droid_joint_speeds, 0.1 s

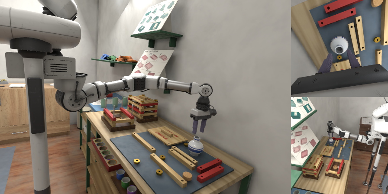R joints -10 102 97 65 77 89 40, 830 -247 152, 0 1 -100, -100 8 0, 46. Torso joints 644. Base. Camera 116 -753 490, 55 80 -21, 83 -55 9

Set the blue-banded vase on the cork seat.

[0.00, 0.00, 0.00, 0.00, 0.00, 0.00, 0.00, 0.58, 0.000, 0.000, 0.000, 0.00]
